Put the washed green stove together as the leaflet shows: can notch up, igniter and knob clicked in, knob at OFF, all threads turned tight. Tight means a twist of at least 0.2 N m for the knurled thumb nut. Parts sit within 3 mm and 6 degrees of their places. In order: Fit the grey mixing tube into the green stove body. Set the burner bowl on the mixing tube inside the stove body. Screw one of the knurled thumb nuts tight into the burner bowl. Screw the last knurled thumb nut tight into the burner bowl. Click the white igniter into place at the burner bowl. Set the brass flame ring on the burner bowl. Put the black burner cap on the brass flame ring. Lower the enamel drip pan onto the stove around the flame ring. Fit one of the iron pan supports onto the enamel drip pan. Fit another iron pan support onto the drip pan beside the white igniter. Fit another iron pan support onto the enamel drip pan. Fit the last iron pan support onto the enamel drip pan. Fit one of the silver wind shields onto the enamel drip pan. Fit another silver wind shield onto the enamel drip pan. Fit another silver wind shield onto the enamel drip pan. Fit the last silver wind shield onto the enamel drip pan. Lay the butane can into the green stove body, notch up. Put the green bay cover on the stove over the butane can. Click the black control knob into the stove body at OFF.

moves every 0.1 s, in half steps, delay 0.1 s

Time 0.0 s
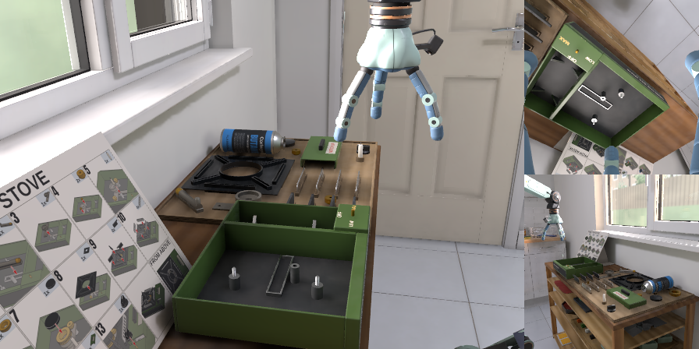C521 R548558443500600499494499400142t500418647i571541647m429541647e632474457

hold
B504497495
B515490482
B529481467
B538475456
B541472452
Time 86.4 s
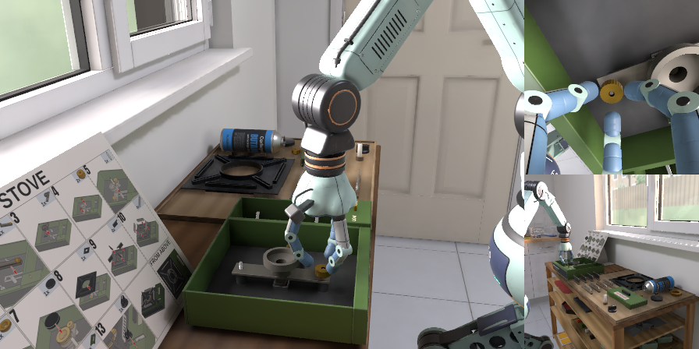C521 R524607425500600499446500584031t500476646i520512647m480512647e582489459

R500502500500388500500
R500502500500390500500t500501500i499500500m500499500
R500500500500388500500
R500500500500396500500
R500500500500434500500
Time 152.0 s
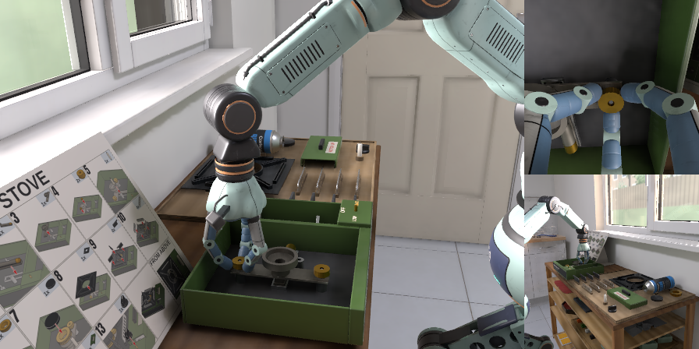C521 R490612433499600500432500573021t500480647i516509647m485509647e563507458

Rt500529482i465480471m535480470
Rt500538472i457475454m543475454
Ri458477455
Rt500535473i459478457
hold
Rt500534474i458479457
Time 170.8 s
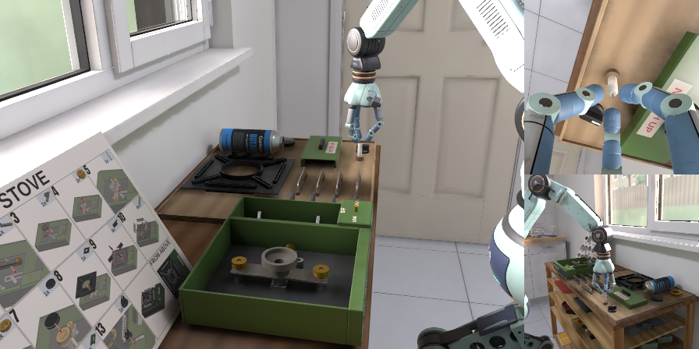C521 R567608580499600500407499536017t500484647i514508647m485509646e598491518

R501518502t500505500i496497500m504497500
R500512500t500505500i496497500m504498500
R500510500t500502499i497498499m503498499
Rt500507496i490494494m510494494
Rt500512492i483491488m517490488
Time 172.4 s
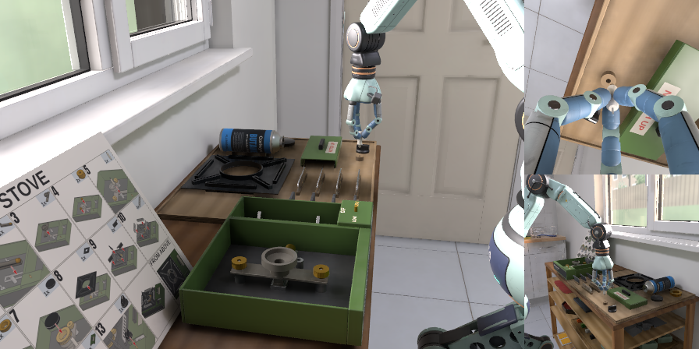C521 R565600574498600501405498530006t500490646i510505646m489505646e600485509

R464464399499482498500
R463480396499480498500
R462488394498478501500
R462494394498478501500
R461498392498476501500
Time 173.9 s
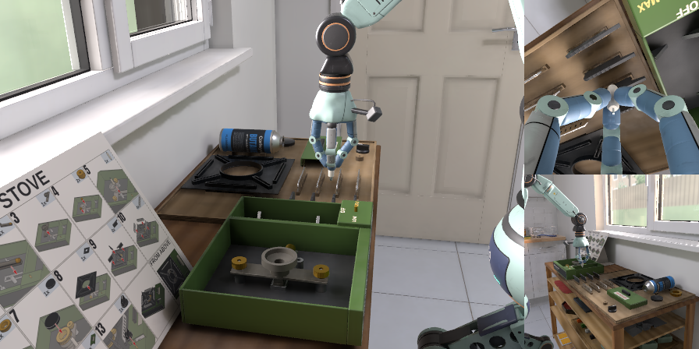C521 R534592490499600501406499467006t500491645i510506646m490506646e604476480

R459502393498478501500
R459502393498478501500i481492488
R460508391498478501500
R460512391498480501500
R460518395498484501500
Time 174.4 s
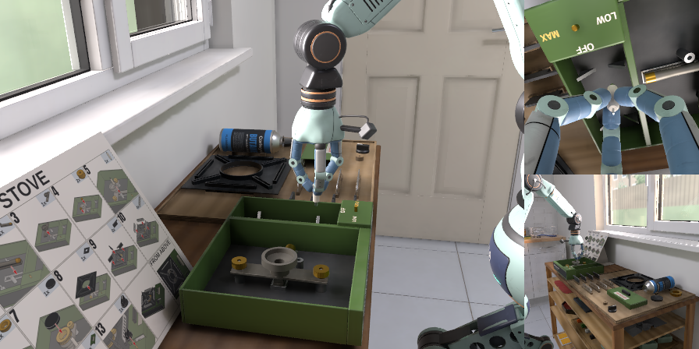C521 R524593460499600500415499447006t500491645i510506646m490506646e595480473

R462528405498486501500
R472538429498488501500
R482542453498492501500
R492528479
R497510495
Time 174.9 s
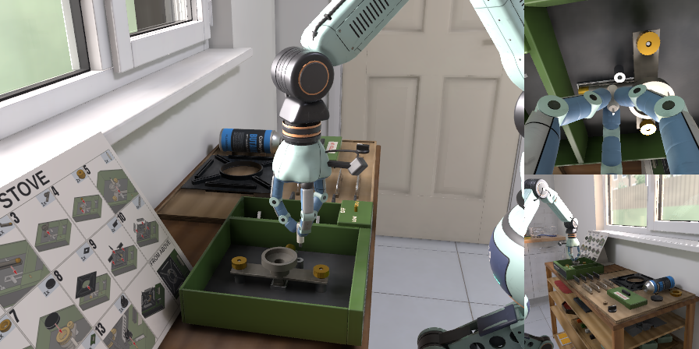C521 R515601438499600500422499437006t500491645i510506646m490506646e583488464

hold
hold
R500500500500496500500
R500502500499492503500
R499504498499490503500
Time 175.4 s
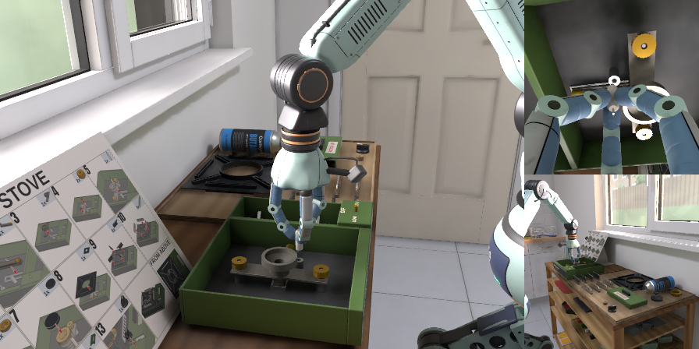C521 R515602437499600499423499436006t500491645i510506646m490506646e582488464

R499502498501490502500t500511494i480493488m520492487
R502502499501488502500
R502504499499488503500
R500506500499492503500
R499506498
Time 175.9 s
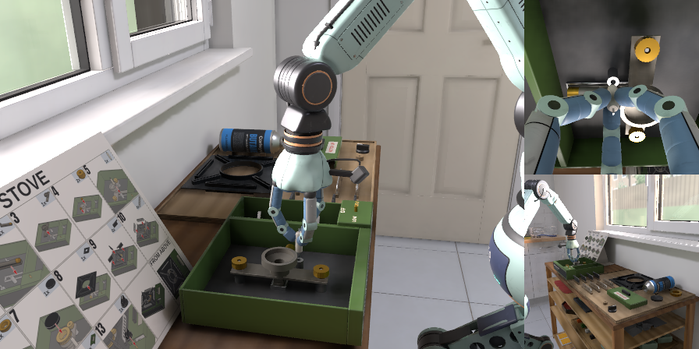C521 R515603437496600499431496428006t500491645i510506646m490506646e582488464

R500508500
R500510500
R500512500
R500510500
R500510500
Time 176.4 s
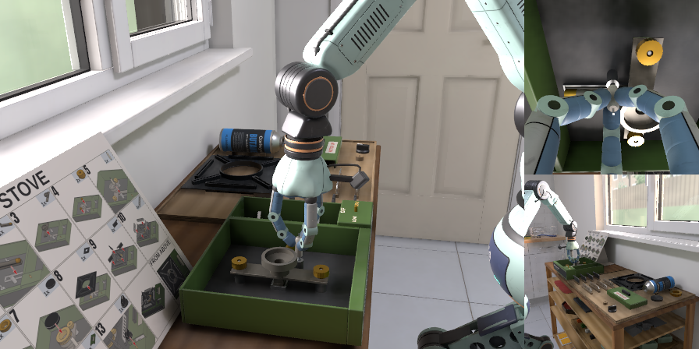C521 R515606437496600499431496428006t500491645i510506646m490506646e581489464

R500510500
R500508500
hold
hold
R500508500t500518489i472487479m529486478
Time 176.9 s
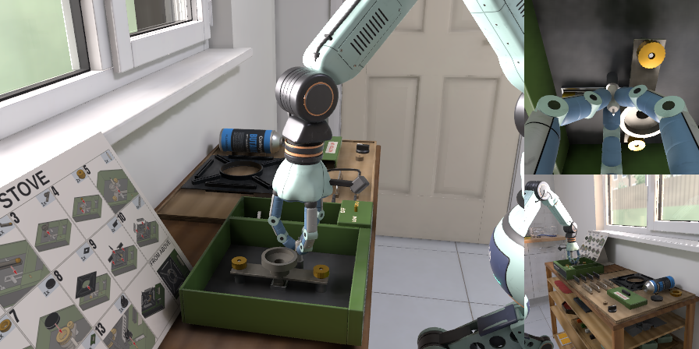C521 R515607437496600499431496428006t500491645i510506646m490506646e581489463

R500512500t500524483i465483469m535482468
R500516500t500525483m536482467
R500518500i465483469
Rt500524484m535482468
Rt500526482i467480470m533481470
hold
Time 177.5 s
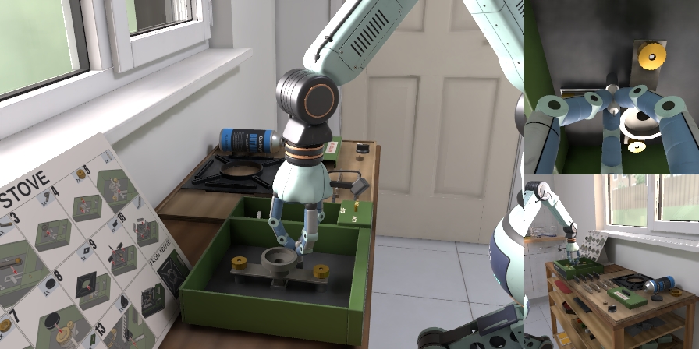C521 R515608437495600499431496428004t500492644i509506645m490505645e580489463

hold
R500510500
R500506500
R500502500
R500498500
R500496500
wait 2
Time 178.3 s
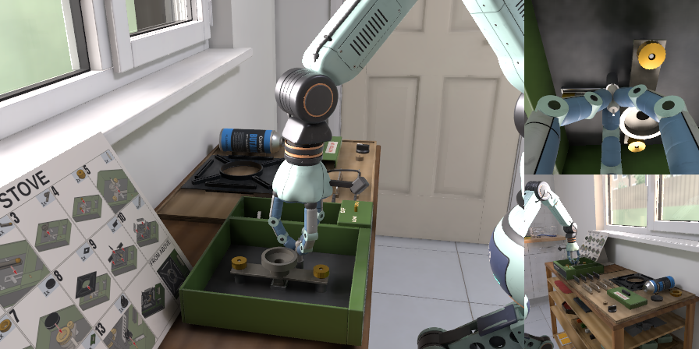C521 R515607437496600499431496428005t500491645i510506645m489505645e580489463

R500498500t500514492i481489487m519489487
R500500500t500501500i499500500m501500500
Rt500498500i502501500m498501500
Rt500497500i502501500m498501500
Rt500498499
R500500500
hold
R500496500
R500490500
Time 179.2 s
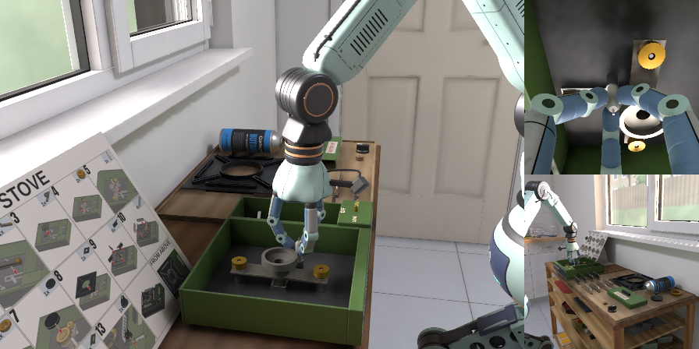C521 R515607437496600499431496428011t500488645i512507646m487507646e581489463

R500482500
R500474500
R500472500
R500484500t500497501i501501500m499501500
R498494501i502501501
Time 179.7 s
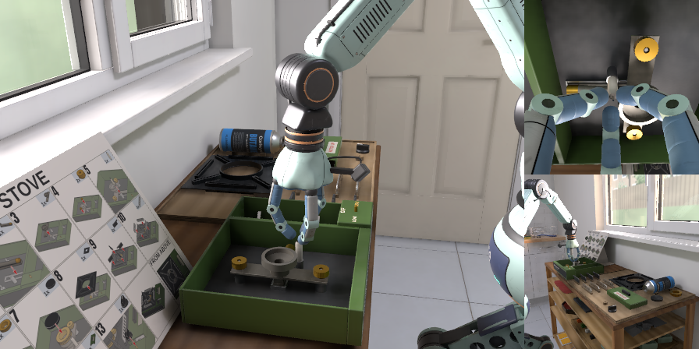C521 R515601437496600499431496428011t500488645i512507646m487507646e583487464

Rt500496502m499501501
Rm499501501
Rt500492501i506504500m494504501
R501490502t500481500i516509500m484510500
R499476507500498500500t500473500i524514500m476514500
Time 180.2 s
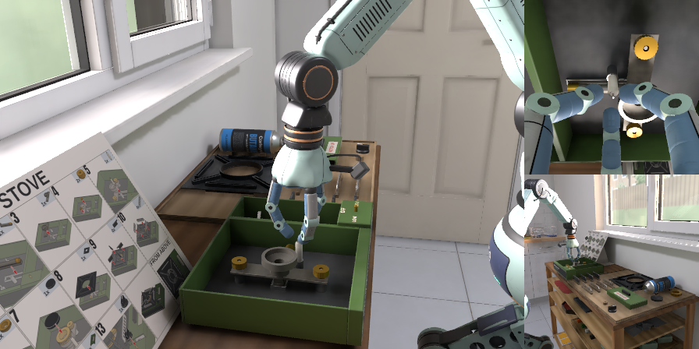C521 R515600437496600499431496428029t500476647i519511646m480511647e584487464

R491458531500494500500
R482444558503490501500
R472450585503486501500
R465464602503484501500i502501500
R464478609503482501500
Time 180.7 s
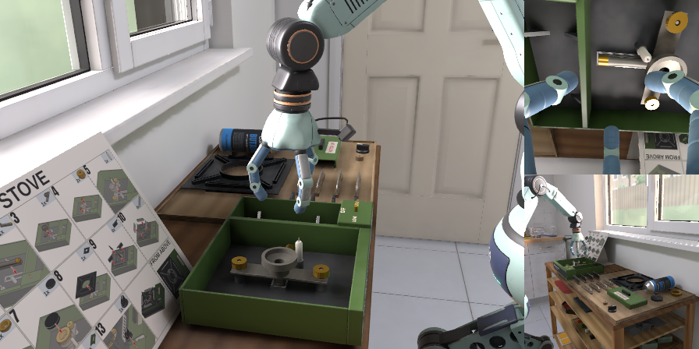C521 R509588455495600499439496421073t500455647i538522647m461522647e587484471

R463486611503480501500
R463494611503480501500
R463498611503478501500
R461498612503478501500
R463500611504480503500
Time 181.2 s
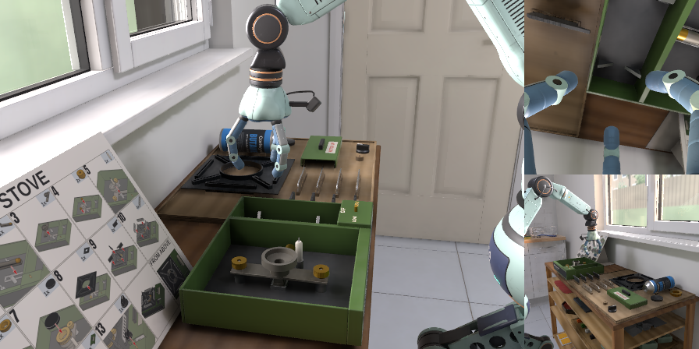C521 R500586482495600500454497411073t500455647i539522647m461523647e584487478

R462500614504480503500
R463500611504480503500
R462500610503482501500
R465500606503486501500
R471502590503490501500
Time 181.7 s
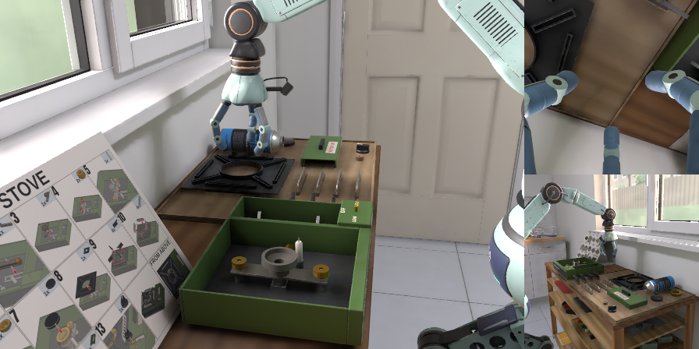C521 R490586514493600500471498404074t500455647i539522647m461523647e575495489

R478500569503494501500
R487500537503496501500
hold
hold
hold
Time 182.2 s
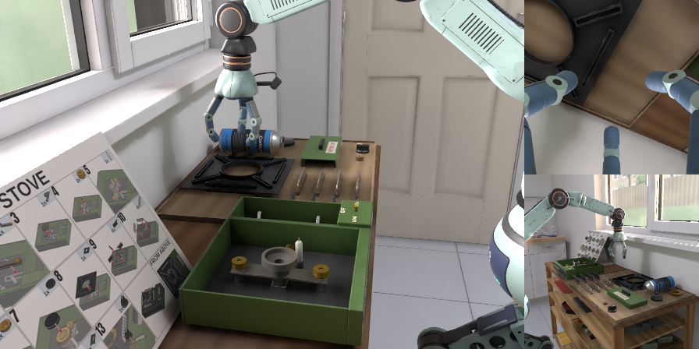C521 R486586526493600501476500403074t500455647i539522647m461523647e570502496

hold
B500498500
B500495500
B500492500
B500489500
B500486501
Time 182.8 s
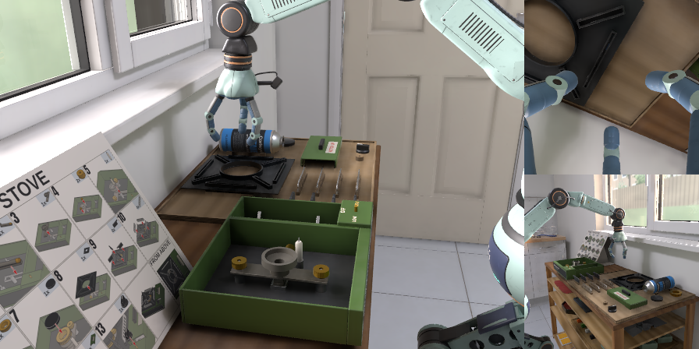C521 R486586528493600502476500403074t500455647i539522647m461523647e570502498

B500483501
B500479500
B500476500
B500474501
B500472501
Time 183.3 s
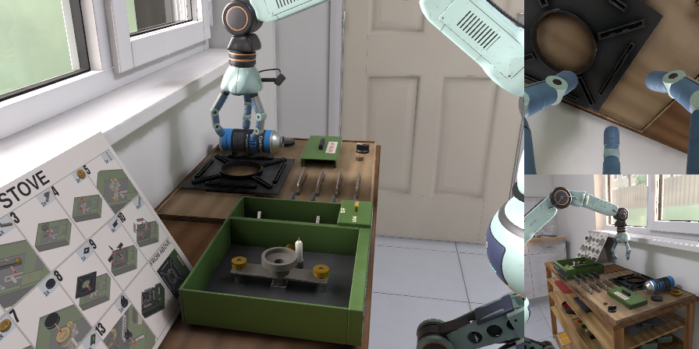C521 R489586537493600502476500403074t500455647i539522647m461523647e573502507

B500470501
B500468501
B500466501
B500465501
B500463501
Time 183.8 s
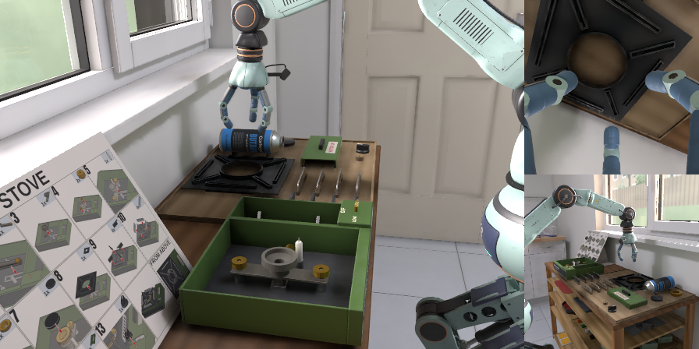C521 R493586553493600502476500403074t500455647i539522647m461523647e577502524

B500462501
B500462501
B500462501
B500462501
B500461501
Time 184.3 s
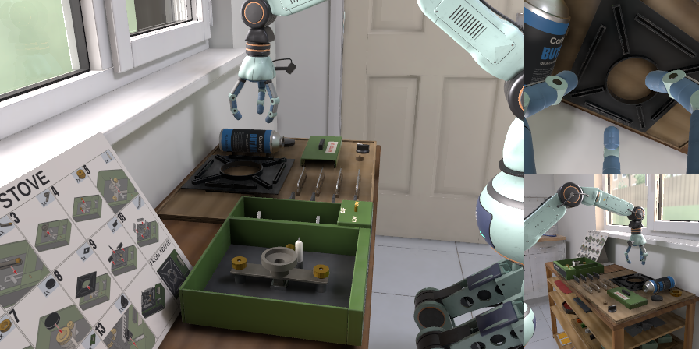C521 R498586575493600502477500403074t500455647i539522647m461523647e583502548

B500461501
B500463501
B500464501
B499465501
B499467501
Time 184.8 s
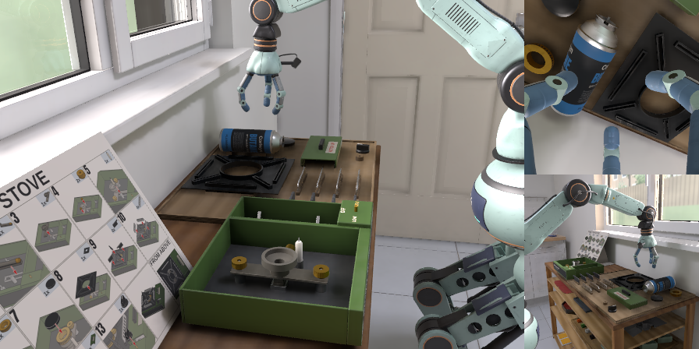C521 R502586593493600501477500403074t500455647i539522647m461523647e587502564

B500469501
B500470501
B500472501
B500475501
B500478500
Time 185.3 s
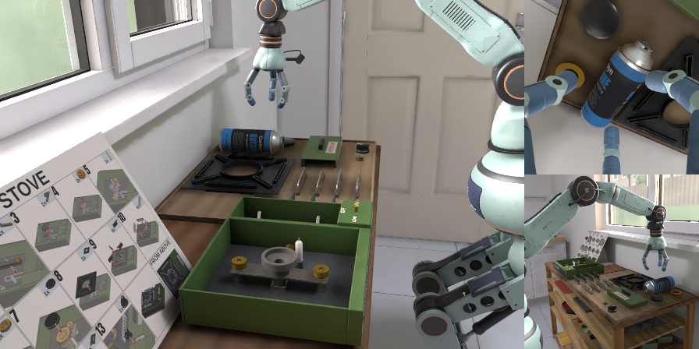C521 R506586610493600501477500403074t500455647i539522647m461523647e591502583

B500481500
B500484501
B500487501
B500490500
B500493500
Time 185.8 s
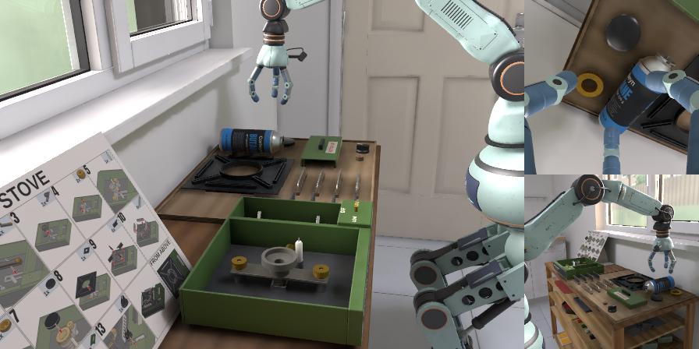C521 R508586618493600501478500403074t500455647i539522647m461523647e593502590

B500496500
hold
hold
hold
R490500503
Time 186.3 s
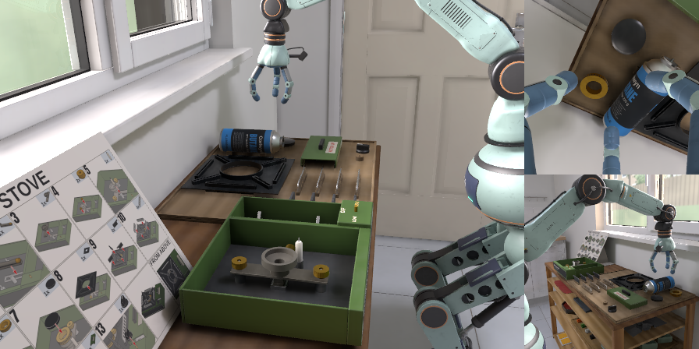C521 R509586620493600501478500403074t500455647i539522647m461523647e593502592

R474500506
R444506512
R419516517
R426552516
R448586512
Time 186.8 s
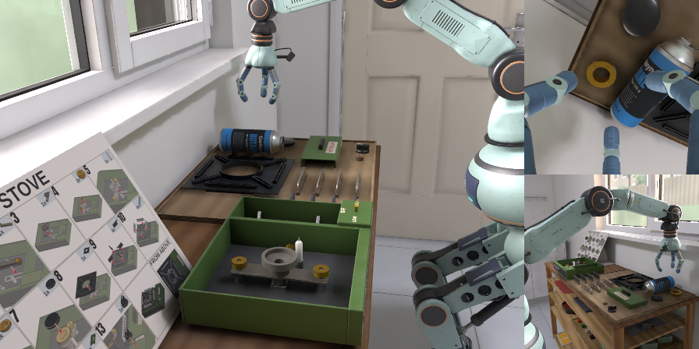C521 R497588622493600501477500403074t500455647i539522647m461523647e584515594

R472590507501502502500
R488576503
R495562503
R493548504
R495528503
